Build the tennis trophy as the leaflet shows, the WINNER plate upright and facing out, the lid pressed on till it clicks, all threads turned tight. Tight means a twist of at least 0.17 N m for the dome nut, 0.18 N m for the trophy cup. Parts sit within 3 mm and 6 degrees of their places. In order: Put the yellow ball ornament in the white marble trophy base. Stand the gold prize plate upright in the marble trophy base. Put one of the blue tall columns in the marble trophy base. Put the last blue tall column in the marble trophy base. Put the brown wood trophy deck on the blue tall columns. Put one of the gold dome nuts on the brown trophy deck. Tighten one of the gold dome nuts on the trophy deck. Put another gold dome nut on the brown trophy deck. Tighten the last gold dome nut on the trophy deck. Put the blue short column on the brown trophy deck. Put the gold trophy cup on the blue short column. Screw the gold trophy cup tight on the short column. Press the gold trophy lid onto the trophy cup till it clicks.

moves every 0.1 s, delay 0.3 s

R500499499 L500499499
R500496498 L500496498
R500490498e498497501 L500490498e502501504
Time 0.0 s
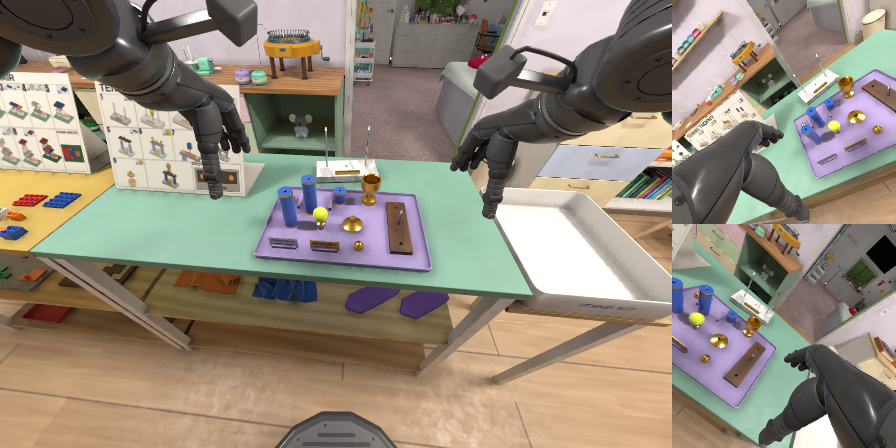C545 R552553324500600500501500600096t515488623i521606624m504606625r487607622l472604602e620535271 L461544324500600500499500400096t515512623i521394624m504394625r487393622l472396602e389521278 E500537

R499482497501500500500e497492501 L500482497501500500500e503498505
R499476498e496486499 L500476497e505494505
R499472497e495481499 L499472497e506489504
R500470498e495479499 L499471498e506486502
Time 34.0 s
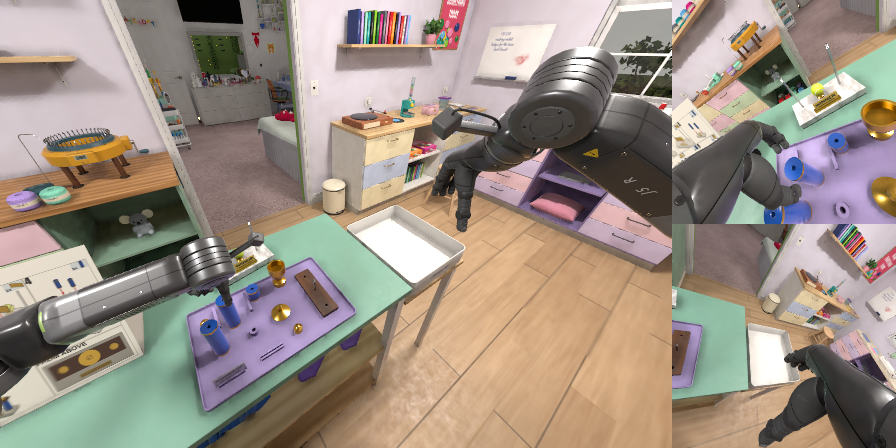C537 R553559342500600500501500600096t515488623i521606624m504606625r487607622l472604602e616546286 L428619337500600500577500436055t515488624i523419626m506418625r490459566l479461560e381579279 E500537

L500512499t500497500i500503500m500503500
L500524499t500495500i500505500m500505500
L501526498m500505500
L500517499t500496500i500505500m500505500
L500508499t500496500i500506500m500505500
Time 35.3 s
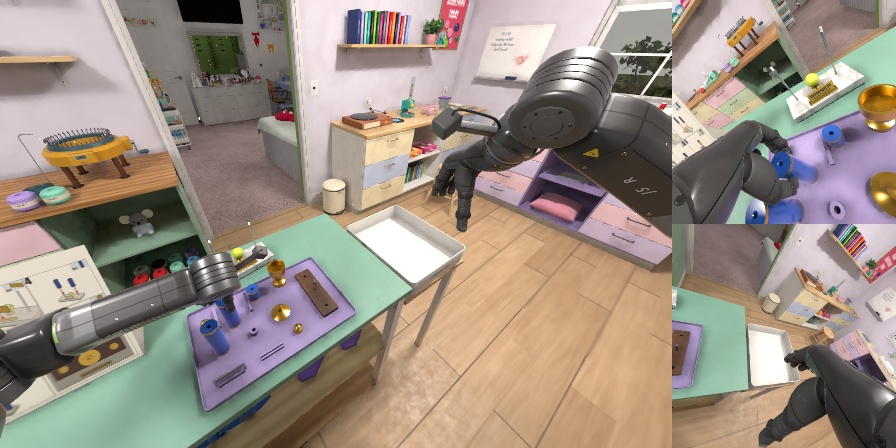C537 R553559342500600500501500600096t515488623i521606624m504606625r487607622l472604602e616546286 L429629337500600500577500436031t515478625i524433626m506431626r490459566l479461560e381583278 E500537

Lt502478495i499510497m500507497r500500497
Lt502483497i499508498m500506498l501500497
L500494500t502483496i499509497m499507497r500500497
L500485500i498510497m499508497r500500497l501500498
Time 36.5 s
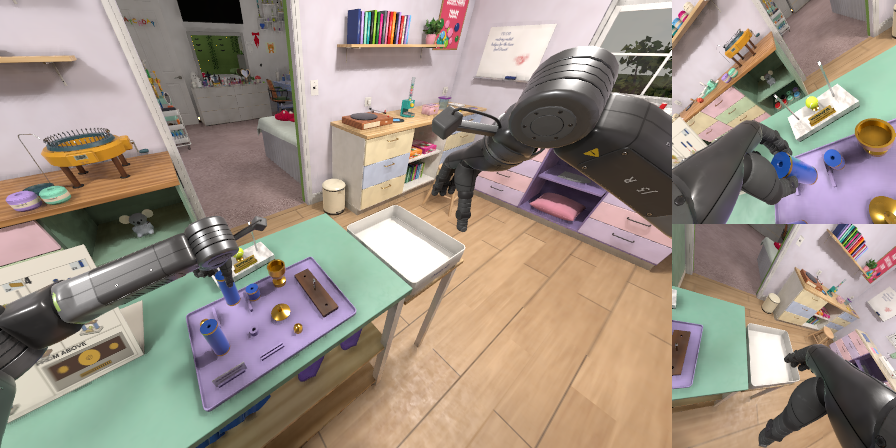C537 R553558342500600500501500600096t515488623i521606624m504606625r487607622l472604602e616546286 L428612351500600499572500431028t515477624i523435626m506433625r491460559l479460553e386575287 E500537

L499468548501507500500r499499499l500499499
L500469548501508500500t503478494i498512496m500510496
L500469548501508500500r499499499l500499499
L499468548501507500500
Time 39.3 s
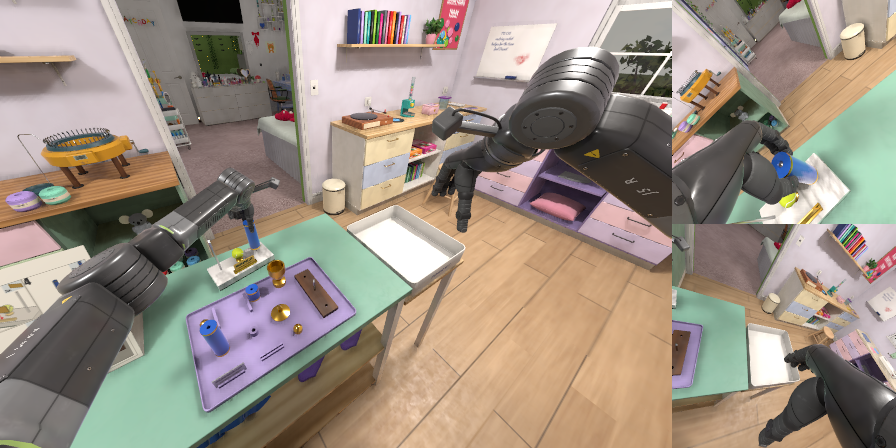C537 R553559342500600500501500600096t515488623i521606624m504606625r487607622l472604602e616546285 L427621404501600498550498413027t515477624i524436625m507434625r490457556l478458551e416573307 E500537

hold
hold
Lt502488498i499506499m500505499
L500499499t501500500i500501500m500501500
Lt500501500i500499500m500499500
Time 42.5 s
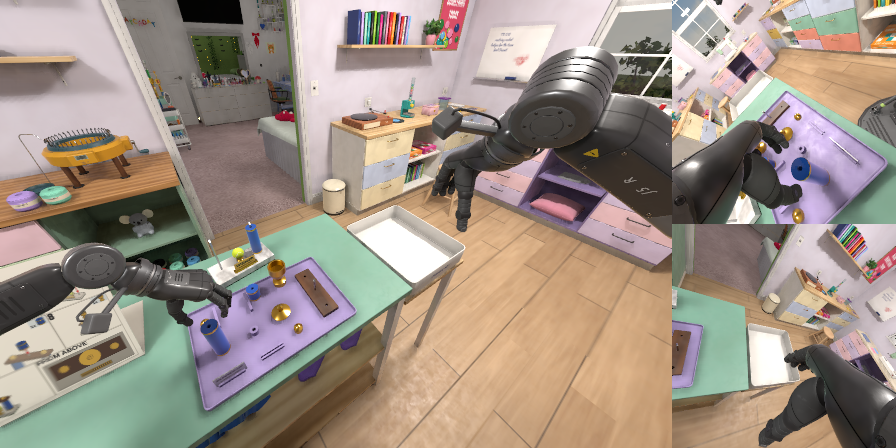C537 R553558342500600500501500600096t515488623i521606624m504606625r487607622l472604602e616546286 L427618320500600500407500465055t515488625i523418626m507418625r490460566l478461560e364564248 E500537

hold
hold
L500499500
hold
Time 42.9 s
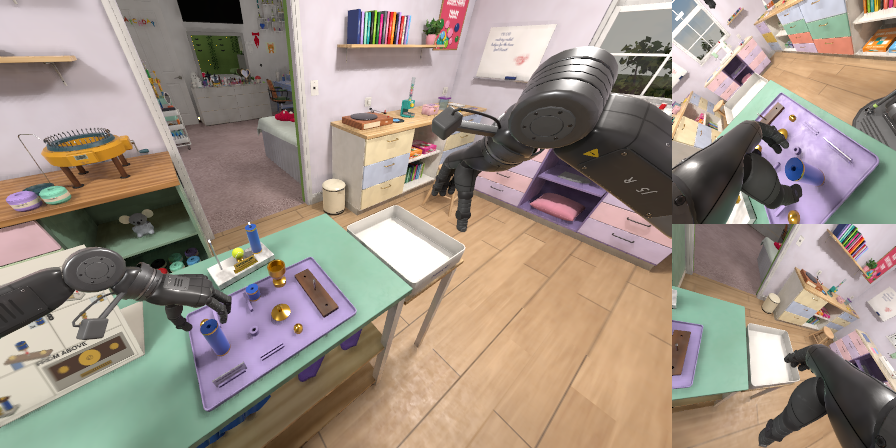C537 R553558342500600500501500600096t515488623i521606624m504606625r487607622l472604602e616546286 L427619319500600500406500465055t515488625i523418626m507418625r490460566l478461560e364564248 E500537

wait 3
L501499500
hold
L501499500
hold
hold
L501512499t500495500i500504500m500505500
L501524499
L501526499i500505500m500505500
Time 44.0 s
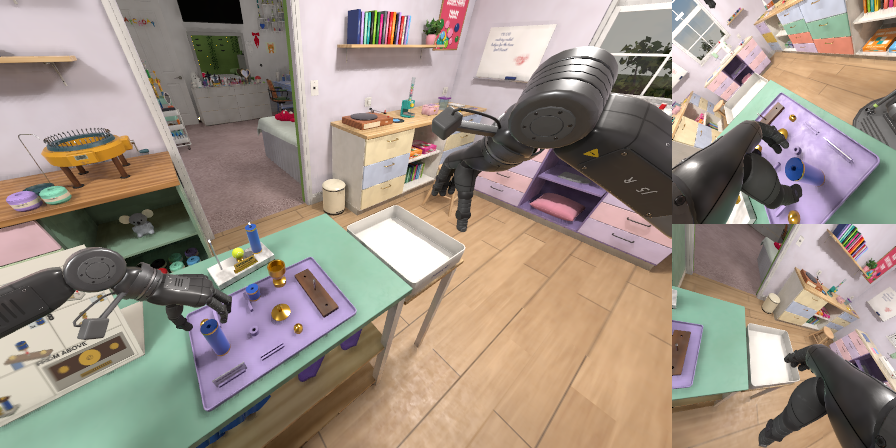C537 R553558342500600500501500600096t515488623i521606624m504606625r487607622l472604602e616546286 L427619319500600500406500465055t515488625i523418626m507418625r490460566l478461560e364564248 E500537

L501518500t499496500i500505500m500505500
L501508500t499496500i500506500m500505500
L500503499t500496500i500506500m500505500
Lt500495500i500507500m500505500
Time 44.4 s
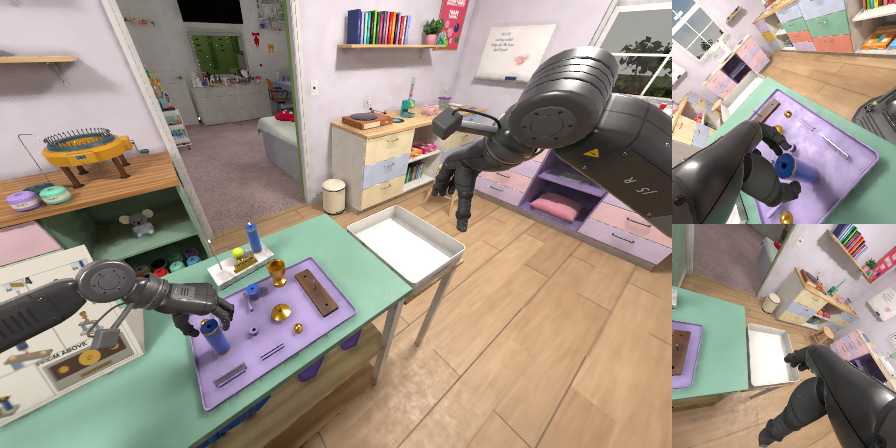C537 R553558342500600500501500600096t515488623i521606624m504606625r487607622l472604602e616546286 L428627319500600500406500465045t515483625i523423626m507424625r490460566l478461560e364567249 E500537

Lt500495500i500507500m500505500
Lt500495500i500507500m500505500
Lt500494500i500507500m500505500
Lt500499500i500502500m500503500
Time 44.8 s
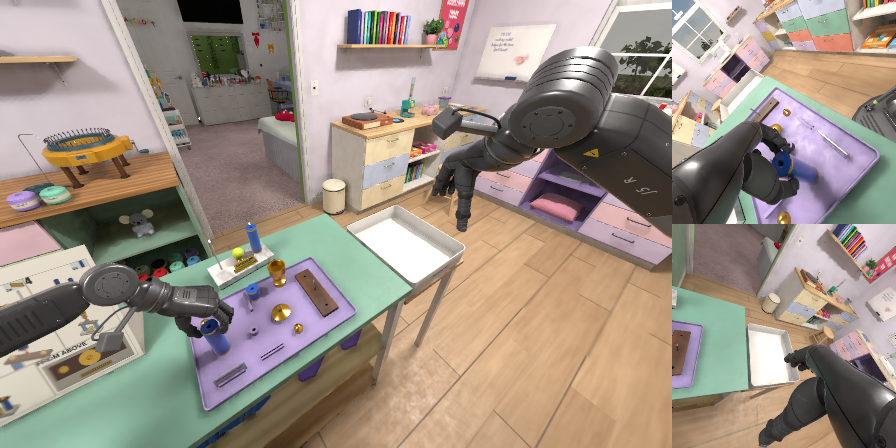C537 R553558342500600500501500600096t515488623i521606624m504606625r487607622l472604602e616546286 L427629319500600500406500465031t515478625i524432626m507431625r490460566l478461560e364567249 E500537

Lt501490497i499505498m500503498r500500499l500500499
Lt502482495i499508497m499506497r500500497l501500497
Lt502475493i499512496m499509496
Lt502477494r500500497l501499497
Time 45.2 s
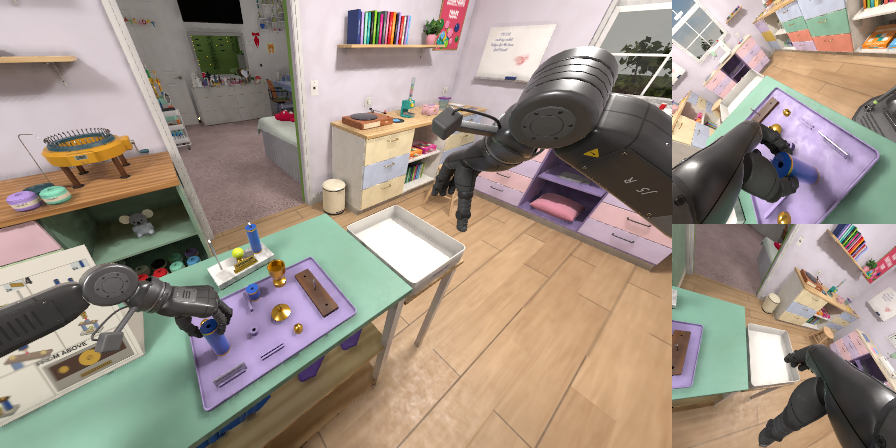C537 R553558342500600500501500600096t515488623i521606624m504606625r487607622l472604602e616546286 L427628319500600500406500465029t515478625i524434626m507433626r490460566l478461559e364567249 E500537

L501494500m500510497r500500497l501499497
L501485501m500511496
L498475508500499500500r500500497l500500498
L493468520500497500500i497512496r500500497l500500498
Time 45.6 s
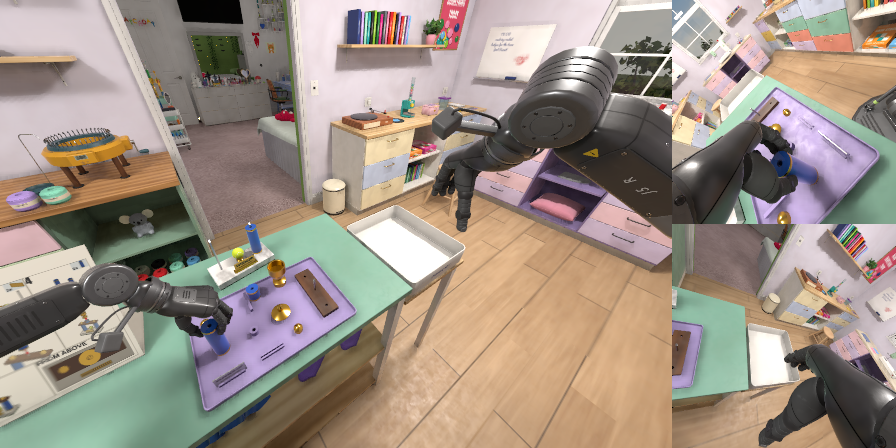C537 R553558342500600500501500600096t515488623i521606624m504606625r487607622l472604602e616546286 L427628319500600500406500465027t515475624i525434626m506433625r490460562l479460556e364567249 E500537

L488466532500493500500e504500517
L485466541500490500500e506501522
L484468544500488500500r500499498l500499498
L484469545500488500500
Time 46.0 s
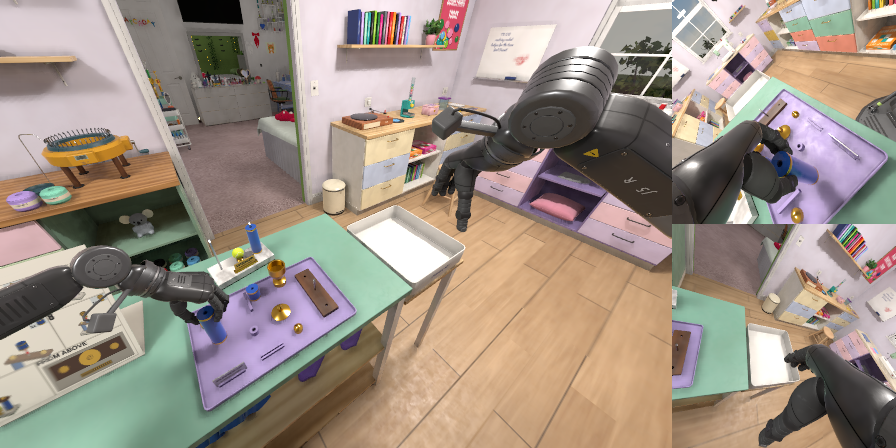C537 R553558342500600500501500600096t515488623i521606624m504606625r487607622l472604602e616546286 L425617326500600500408500461027t515475624i524435625m506433625r490460559l479460553e365566252 E500537

L484469545500488500500
L484469545500488500500r500499499l500499499
L484469545501487501500
L483469545501487501500
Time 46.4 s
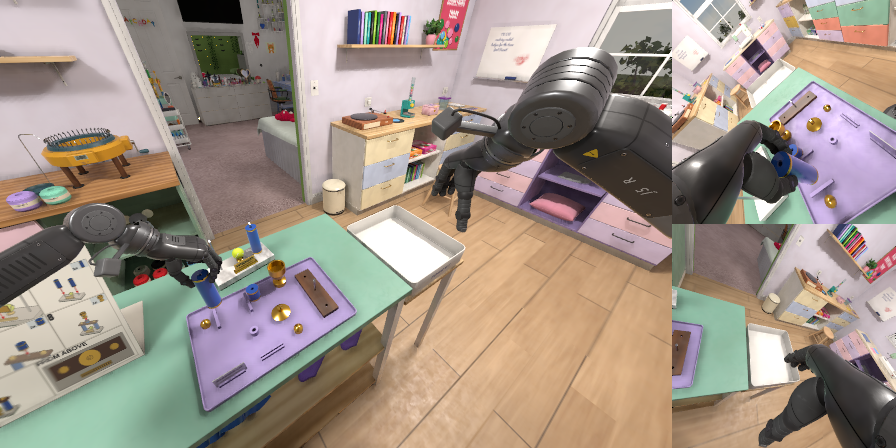C537 R553559342500600500501500600096t515488623i521606624m504606625r487607622l472604602e616546286 L418606344501600499415500447027t515475624i524435625m506433625r490459557l479459551e369568263 E500537

L484469544501487501500r499498499
L483468545500487500500e521487535
L484470545500488501500e523481534
L484475544501490501500e526481535
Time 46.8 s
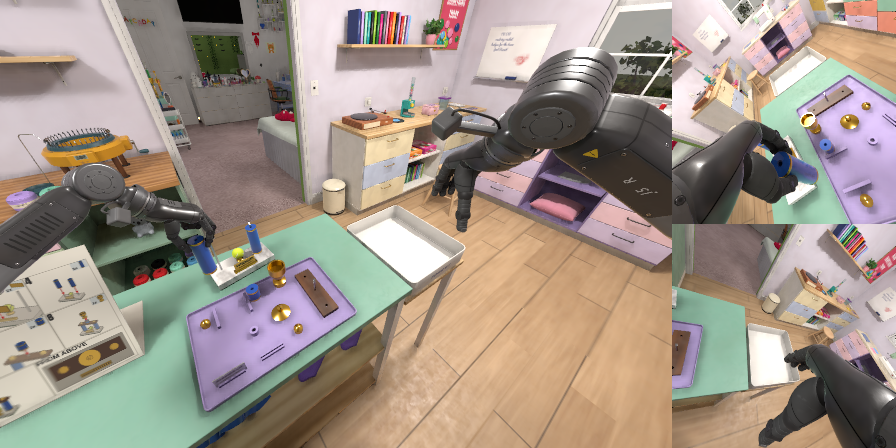C537 R553559342500600500501500600096t515488623i521606624m504606625r487607622l472604602e616546286 L412594362500600500425500433027t515475624i524435625m506433625r490458556l478458551e375566276 E500537

L487486536501493501500
L492502522
L496510509
L498508501
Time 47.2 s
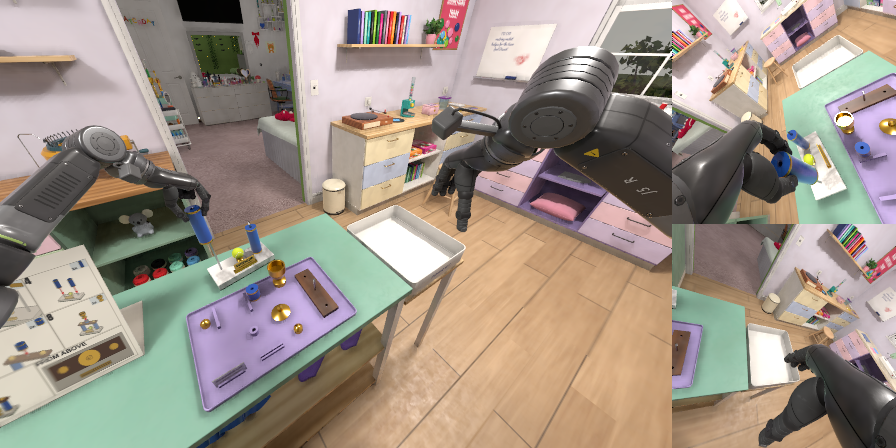C537 R553558342500600500501500600096t515488623i521606624m504606625r487607622l472604602e616546286 L405585378501600499435500424027t515475624i524435625m506433625r490457556l478458551e385560289 E500537

hold
hold
L501499499
hold
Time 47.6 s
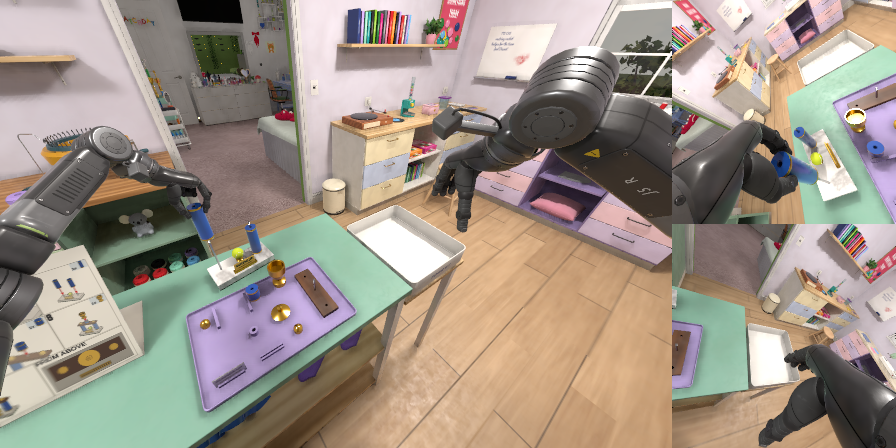C537 R553558342500600500501500600096t515488623i521606624m504606625r487607622l472604602e616546286 L404588381500600500436500423027t515475624i524435625m506433625r490457556l478458551e387560290 E500537

hold
hold
hold
hold
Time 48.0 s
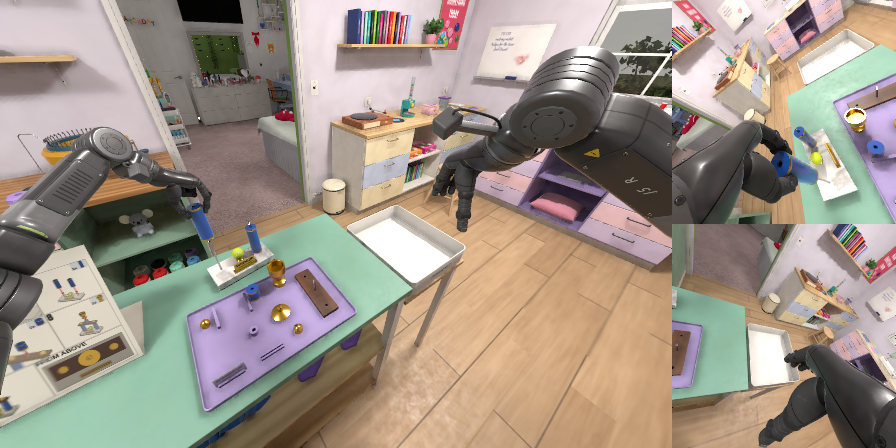C537 R553558342500600500501500600096t515488623i521606624m504606625r487607622l472604602e616546286 L404588381500600500436500423027t515475624i524435625m506433625r490457556l478458551e387561290 E500537

hold
L500498498
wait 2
L501498499
hold
L501499499
L501503499
L501508499
L500514499
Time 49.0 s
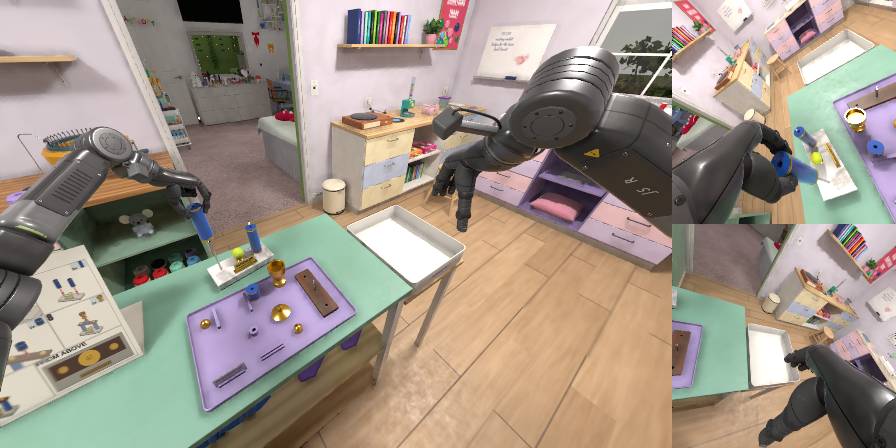C537 R553558342500600500501500600096t515488623i521606624m504606625r487607622l472604602e616546286 L404588381500600500436500423027t515475624i524435625m506433625r490457556l478458551e386561290 E500537

L500520498
L500529498
L501537499
L501543499
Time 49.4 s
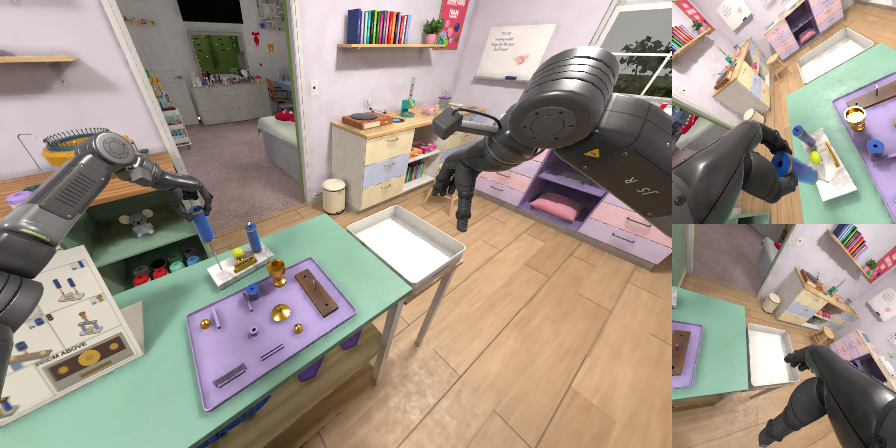C537 R553558342500600500501500600096t515488623i521606624m504606625r487607622l472604602e616546286 L404592381500600500436500423027t515475624i524435625m506433625r490457556l478458551e386563290 E500537

L501544499
L501543499
L501539499e502514498
L500530499
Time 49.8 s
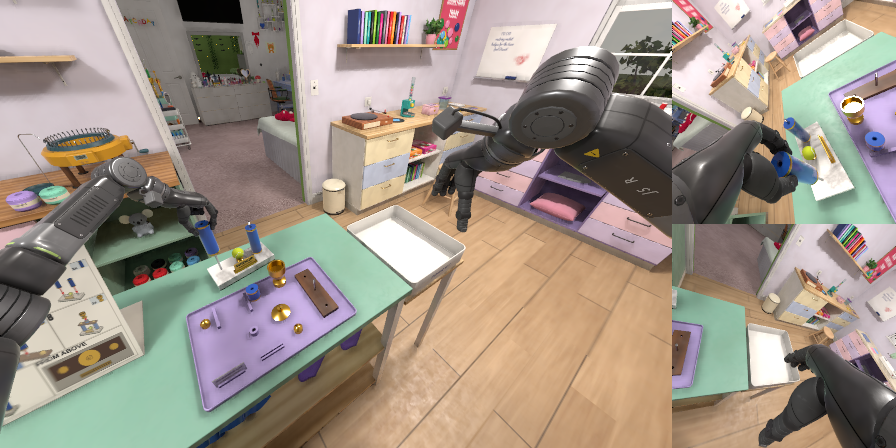C537 R553558342500600500501500600096t515488623i521606624m504606625r487607622l472604602e616546286 L404607381500600500436500423027t515475624i524435625m506433625r490457556l478458551e386571288 E500537

L500519499
L501509499
L501502499
hold
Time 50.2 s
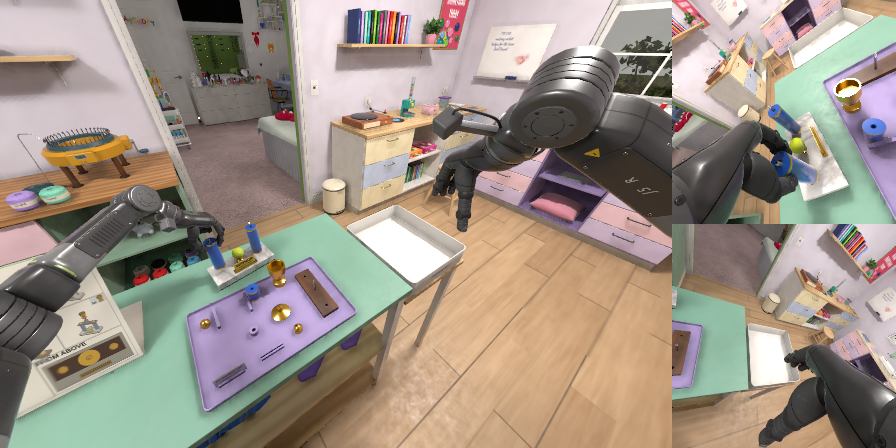C537 R553558342500600500501500600096t515488623i521606624m504606625r487607622l472604602e616546286 L404622381500600500436500423027t515475625i524435625m506433625r490457556l478458551e387575287 E500537

hold
Lt502483496i499509498m500508498
Lt501494499i500503499m500503499
L500498499t500501500i500499500m500499500
Lt500501500i500499500m500499500
L500497499t500502500i499498500m500498500
L500495499t500502500i500498500m500498500
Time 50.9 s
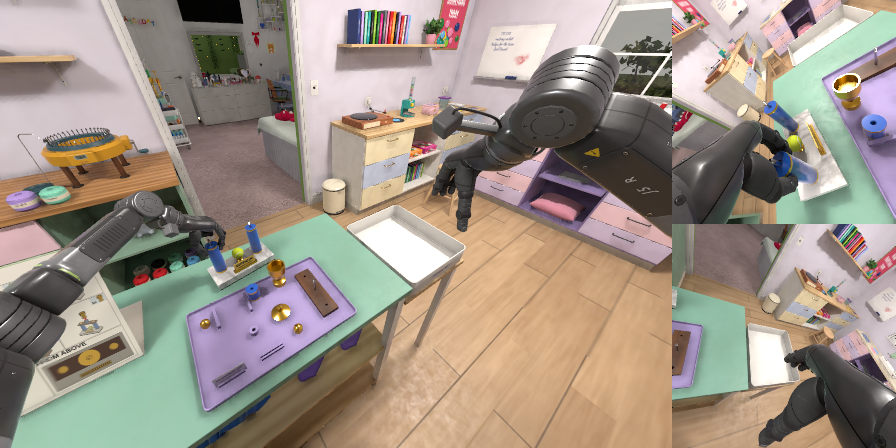C537 R553558342500600500501500600096t515488623i521606624m504606625r487607622l472604602e616546286 L404623381500600500436500423030t515477625i524433626m506432625r490457556l478458551e387575287 E500537

L501486499t500505500i500493500m500494500r500501501l500501501
L502476498t500509500i500488500m500489500r500501502
L510464497500502500500t500513500i500484500m500485500r500502506l500501504
L520460494500503500500t500516500i500483500m500483500r500501505l501501504
L537475491500504500500l501501506
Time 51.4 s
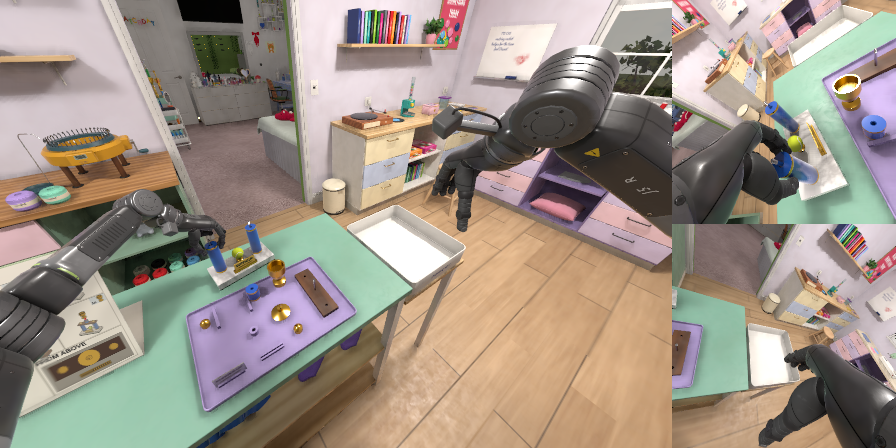C537 R553558342500600500501500600096t515488623i521606624m504606625r487607622l472604602e616546286 L404620381500600500436500423037t515480625i524429626m506428625r490458556l478459551e386574287 E500537

L550496487500504500500r500502503
L558511486500505500500r500501503l500501504e502508500
L559514486500505500500r500501503l500500502e505509502
L558515486500505500500e508508505
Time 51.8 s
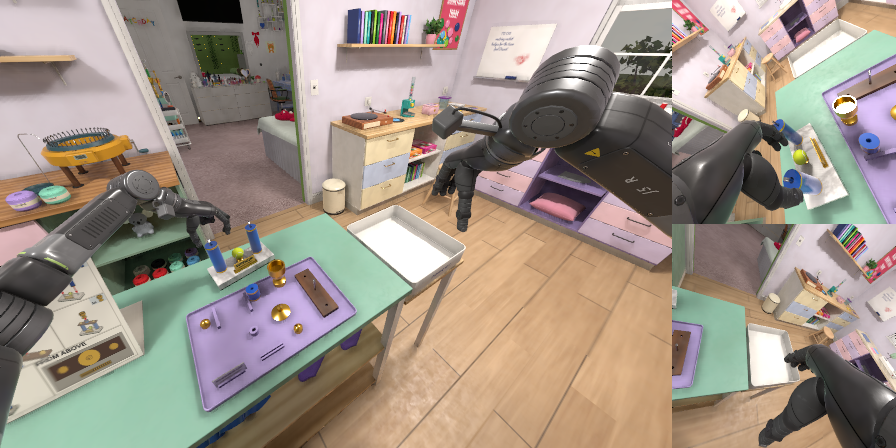C537 R553558342500600500501500600096t515488623i521606624m504606625r487607622l472604602e616546286 L414609379500600500433500426072t515496625i524410626m506410625r490459562l479460556e385572287 E500537

L559515485500505500500t500499500r500499502
L558514485500505500500
L559514485500505499500
L558514485500505499500
